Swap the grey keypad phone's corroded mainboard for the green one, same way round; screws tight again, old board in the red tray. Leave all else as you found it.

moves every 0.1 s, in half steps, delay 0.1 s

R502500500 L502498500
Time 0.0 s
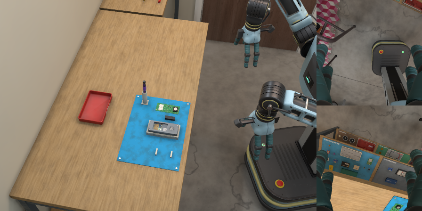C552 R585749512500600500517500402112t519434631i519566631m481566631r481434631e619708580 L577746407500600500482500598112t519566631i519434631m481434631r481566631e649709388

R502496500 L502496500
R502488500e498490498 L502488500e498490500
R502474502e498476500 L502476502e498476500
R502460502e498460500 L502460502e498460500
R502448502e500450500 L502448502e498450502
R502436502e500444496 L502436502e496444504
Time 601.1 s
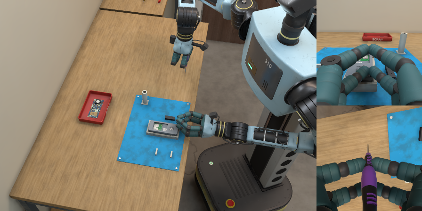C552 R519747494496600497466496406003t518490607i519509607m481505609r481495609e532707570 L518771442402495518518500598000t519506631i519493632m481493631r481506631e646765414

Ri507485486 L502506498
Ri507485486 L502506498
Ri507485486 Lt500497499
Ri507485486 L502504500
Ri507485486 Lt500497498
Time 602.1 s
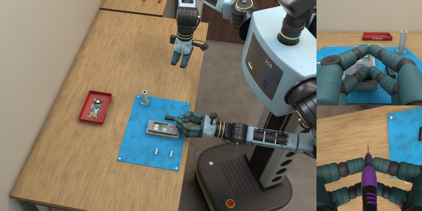C552 R520747494496600497466496406003t518490607i519509608m481505609r481495609e532707570 L518772442402495518518500598000t519506631i519493632m481494630r481506630e646766414

Ri507485486 Li500504498m500501499
Ri507485486 Lr500500499
Ri507485486 L502504498
Ri507485486 L502506498m500500499
Ri507485486 L502508498
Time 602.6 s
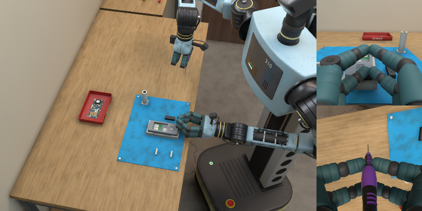C552 R520747494496600497466496406003t518490607i519509608m481505609r481495609e532707570 L518772442402495518518500598000t519506631i519493631m481494630r481506629e646766414

Ri507485486 L502510498
R502500498i507485486
Ri507485486 L502510498
Ri507485486
Ri507485486
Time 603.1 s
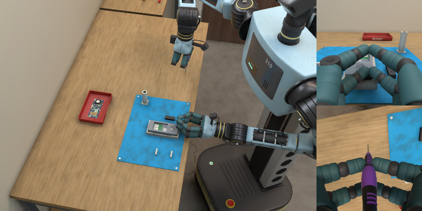C552 R520747495496600497466496406003t518490607i519509608m481505609r481495609e532707570 L518772442402494518518500598000t519506631i519493631m481493629r481506629e646766414

Ri507485486
Ri507485486
Ri507485486 Li500503498
Ri507485486 Li500504498m500501500
Ri507485486
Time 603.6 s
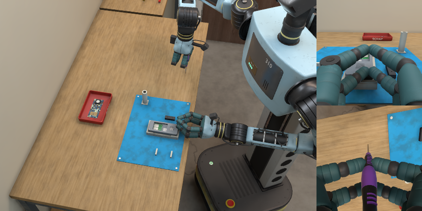C552 R520747495496600497466496406003t518490607i519509608m481505609r481495609e532707570 L518772442402494518518500598000t519506631i519493631m481493630r481506629e646766414

Ri507485486
Ri507485486
Ri507485486
Ri507485486
Ri507485486
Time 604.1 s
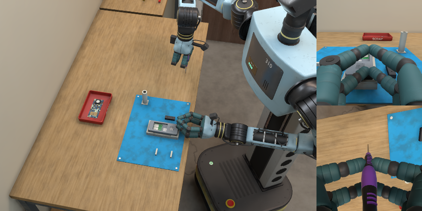C552 R520747494496600497466496406003t518490607i519509608m481505609r481495609e532707570 L518772442402494518518500598000t519506631i519493631m481493630r481506629e646766414

Ri507485486
Ri507485486 Lm500500499
Ri507485486
Ri507485486
Ri507485486 Li500504498
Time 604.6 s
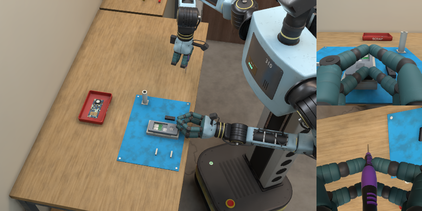C552 R520747495496600497466496406003t518490607i519509608m481505609r481495609e532707570 L518772442402494518518500598000t519506631i519493631m481493629r481506629e646766414

Ri507485486
Ri507485486
Ri507485486
Ri507485486
Ri507485486 L502508498
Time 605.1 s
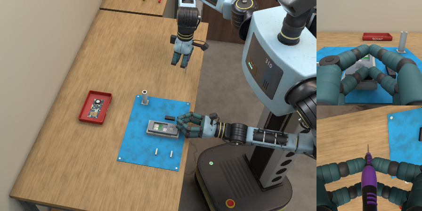C552 R520747495496600497466496406003t518490607i519509608m481505609r481495609e532707570 L518772442402494518518500598000t519506631i519493631m481493629r481506629e646766414

Ri507485486 L502506498
Ri507485486 L502504498t500498499
Ri507485486 L502502498
Ri507485486 L502500498r500501500
Ri507485486 L502498498i500503498
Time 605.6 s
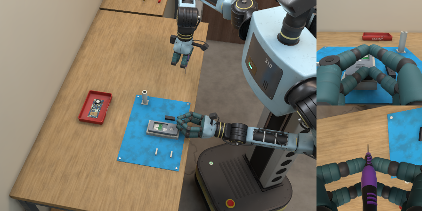C552 R520747494496600497466496406003t518490607i519509608m481505609r481495609e532707570 L518772442402495518518500598000t519506631i519493631m481493629r481506629e646766414

Ri507485486 L502496498
Ri507485486
Ri507485486 L502496500t500499499r500499500
Ri507485486 L502496500r500499500
Ri507485486 L502496500
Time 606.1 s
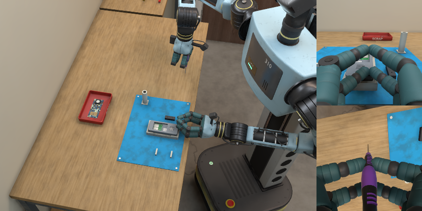C552 R520747494496600497466496406003t518490607i519509608m481505609r481495609e532707570 L518772442402495518518500598000t519506630i519493630m481493629r481507629e646766414

Ri507485486 Lt500498499m500501500
Ri507485486
Ri507485486 Lt500501501i500499501m500498502r500502502
Ri507485486
Ri507485486 Li500500501m500500501r500500501
Ri507485486 L504500500496500500500t500499500i500502500m500502500r500498500
Ri507485486 L504500500488500503500m500503500r500497500
Ri507485486 L502500502484500503500t500495497i500508496m500507496r500493496
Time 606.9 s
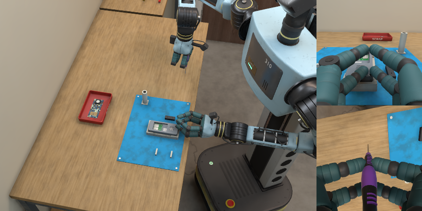C552 R520747494496600497466496406003t518490607i519509608m481505609r481495609e532707570 L518771442402495518518501598000t519507631i519492631m481492631r481508631e646765414

Ri507485486 L502500502486500503500t500488494i500517490m500516491r500483491
Ri507485486 L502502500t500489494m500516491r500484491
Ri507485486 L502504500t500496498i500506497m500505497r500495497
Ri507485486 L502506500t500500499i500501499m500501499r500499499
Ri507485486 L502506500m500501499r500499499
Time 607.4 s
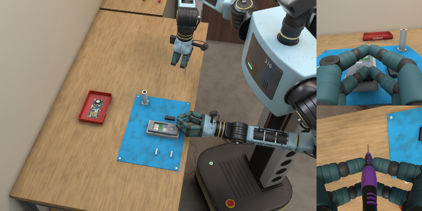C552 R520747494496600497466496406003t518490607i519509608m481505609r481495609e532707570 L518772442402495518518508598000t519506630i519494630m481494630r481506630e646766414

Ri507485486 L502506498m500501500
Ri507485486 L502508498t500499500m500499500r500501500
Ri507485486 L502510498
Ri507485486 L502512498
Ri507485486 L502514498m500499500r500502500
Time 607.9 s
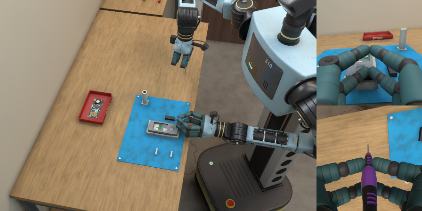C552 R520747494496600497466496406003t518490607i519509608m481505609r481495609e532707570 L518772442402494518518508598000t519507630i519493630m481493629r481505629e646766414

Ri507485486 L500514498t500498499
Ri507485486 L500514498m500499500r500503501
Ri507485486 Lm500498500
Ri507485486 Lr500504501
Ri507485486
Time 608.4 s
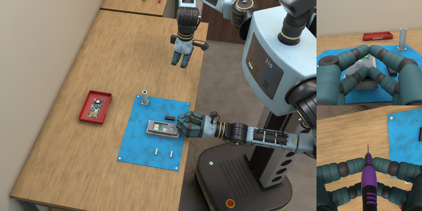C552 R520747495496600497466496406003t518490607i519509608m481505609r481495609e532707570 L519773442402494518518508598000t519506630i519493630m481493629r481505628e646766414

Ri507485486 Lm500498500
Ri507485486
Ri507485486 Lm500497501r500504502
Ri507485486 Li500503499m500498500
Ri507485486
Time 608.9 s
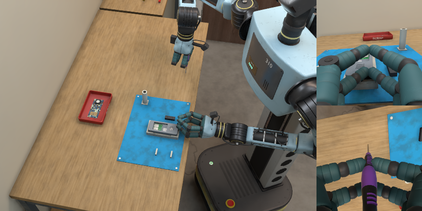C552 R520747495496600497466496406003t518490607i519509608m481505609r481495609e532707570 L518773442402494518518508598000t519506630i519493630m481493629r481505628e646766414

Ri507485486 Lr500504501
Ri507485486 Lt500498500
Ri507485486 Lm500497501
Ri507485486 Lr500505502
Ri507485486 Li500504499
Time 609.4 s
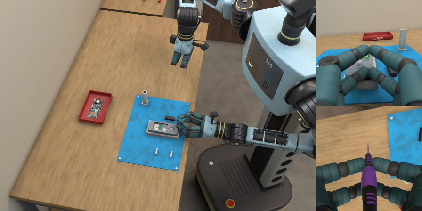C552 R520747495496600497466496406003t518490607i519509608m481505609r481495609e532707570 L518773442402494518518508598000t519506631i519493630m481493628r481505627e646766414

Ri507485486 Lt500498499
Ri507485486
Ri507485486
Ri507485486
Ri507485486
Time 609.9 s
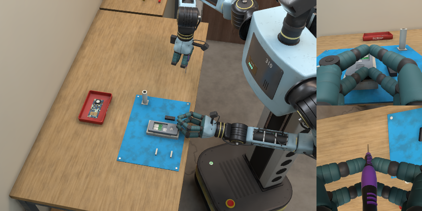C552 R520747495496600497466496406003t518490607i519509608m481505609r481495609e532707570 L518773442402494518518508598000t519506630i519493630m481493628r481505627e646766414

Ri507485486
Ri507485486
Ri507485486
Rt500510493i507485486 Lm500496501
Ri507485486 Lr500506502
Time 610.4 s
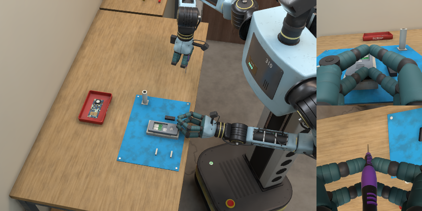C552 R520747495496600497466496406003t518490607i519509608m481505609r481495609e532707570 L518773442402494518518508598000t519506630i519493630m481493628r481505627e646766414

Ri507485486
Ri507485486
Ri507485486
Ri507485486
Ri507485486
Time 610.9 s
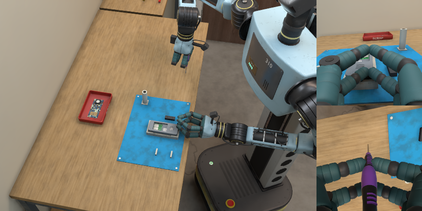C552 R520747495496600497466496406003t518490607i519509608m481505609r481495609e532707570 L518773442402494518518508598000t519506630i519493630m481492628r481505627e646766414

Ri507485486
Ri507485486
Ri507485486
Ri507485486
Ri507485486
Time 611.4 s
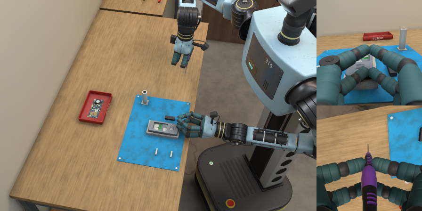C552 R520747495496600497466496406003t518490607i519509608m481505609r481495609e532707570 L518773442402494518518508598000t519506630i519493630m481492628r481505627e646766414

Ri507485486
Ri507485486
Ri507485486
Ri507485486
Ri507485486
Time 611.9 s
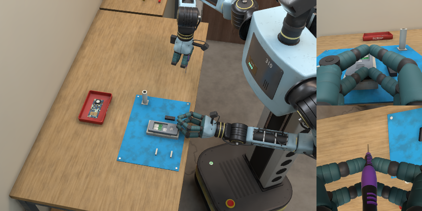C552 R520747495496600497466496406003t518490607i519509608m481505609r481495609e532707570 L518773442402494518518508598000t519506630i519493630m481492628r481505627e646766414

Ri507485486
Ri507485486
Ri507485486 Li500503499
Ri507485486
Ri507485486
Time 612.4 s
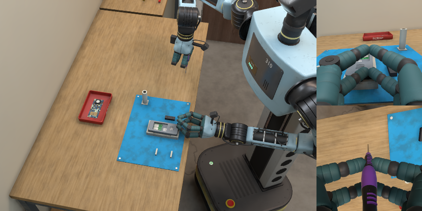C552 R520747495496600497466496406003t518490607i519509608m481505609r481495609e532707570 L518773442402494518518508598000t519506630i519493631m481492628r481505627e646766414

Ri507485486
Ri507485486
Ri507485486
Ri507485486
Ri507485486
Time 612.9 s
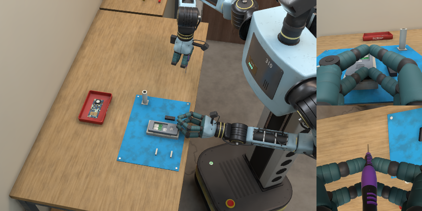C552 R520747495496600497466496406003t518490607i519509608m481505609r481495609e532707570 L518773442402494518518508598000t519506630i519493631m481492628r481505627e646766414

Ri507485486
Ri507485486 L500508498502500496500
Ri507485486 L500504496504500496500
Ri507485486 L500498496508500495500
Ri507485486 L500494496510500497500
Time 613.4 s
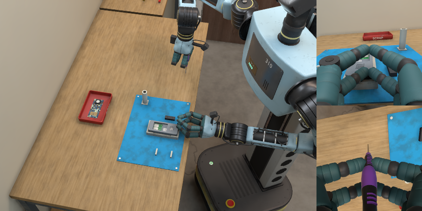C552 R520747495496600497466496406003t518490607i519509608m481505609r481495609e532707570 L518773442402495518518507598000t519506630i519493631m481492628r481506627e646766414

Ri507485486 L500492496510500497500m500498501r500502501
Ri507485486 L500490496510500497500m500500501r500499500
Ri507485486 L500492496508500499500m500501500r500497500
Ri507485486 Lm500503500r500496500
Ri507485486 Lm500503500
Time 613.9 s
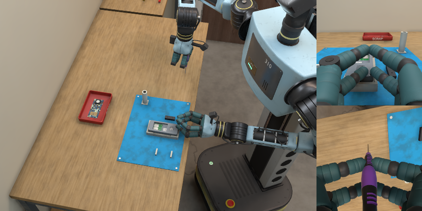C552 R520747494496600497466496406003t518490607i519509608m481505609r481495609e532707570 L518771442402495518518501598000t519506630i519493631m481492629r481508629e646766414

Ri507485486 Lr500497500
Ri507485486 Lm500502500
Ri507485486
Ri507485486
Ri507485486 L504500500t500502500i500499499m500499500r500501500
Ri507485486 Lt500505500i500495500m500496501r500505501
Ri507485486 Lt500506500i500494500m500495501r500506501
Ri507485486 Lt500504501i500496501r500504501
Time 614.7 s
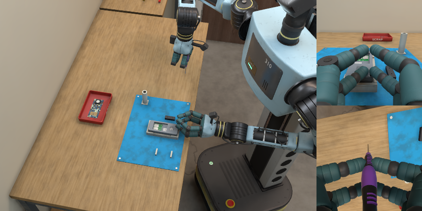C552 R520747494496600497466496406003t518490607i519509608m481505609r481495609e532707570 L518771442402495518518500598005t519510630i519490630m481490630r481510630e646766414

Ri507485486
Ri507485486
Ri507485486
Ri507485486 Lt500494500i500505500m500504500r500496500
Ri507485486
Ri507485486 Lt500494499i500505500m500505500r500496500
Ri507485486 Lt500496499i500505500m500505500r500496500
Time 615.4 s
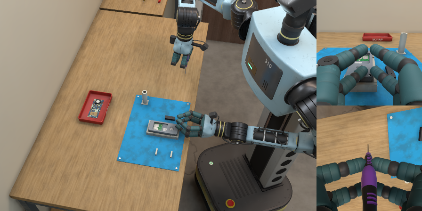C552 R520747494496600497466496406003t518490607i519509608m481505609r481495609e532707570 L518771442402495518518500598000t519507631i519492631m481491631r481508631e646766414

Ri507485486 Lt500497500m500505500r500496500
Ri507485486 Lt500497499i500504498m500503499r500497499
Ri507485486 Lt500495498i500507497m500505498r500495498
Ri507485486 Lt500495498
Ri507485486 Lr500495498
Ri507485486 Lm500505498
Ri507485486
Ri507485486
Ri507485486 Lt500496498i500506497
Ri507485486
Ri507485486 Lt500497498
Ri507485486 L502500500
Ri507485486 L502504500
Ri507485486 L502506500i500505498m500504498r500496498
Ri507485486 L502506500t500497499
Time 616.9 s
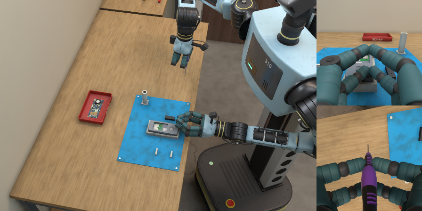C552 R520747494496600497466496406003t518490607i519509608m481505609r481495609e532707570 L518771442402495518518500598000t519506631i519493631m481494631r481507631e646766414

Ri507485486 L502506498
Ri507485486 L502508498
Ri507485486 Lr500498499
Ri507485486 L502510500i500504498m500502499
Ri507485486 L502512500t500498499r500499499
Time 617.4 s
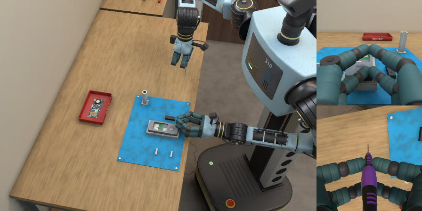C552 R520747494496600497466496406003t518490607i519509608m481505609r481495609e532707570 L518772442402494518518500598000t519506631i519493631m481495630r481505630e646766414

Ri507485486 L502514500m500501499
Ri507485486 Lr500500499
Ri507485486 L502514498
Ri507485486 Lm500501498
Ri507485486
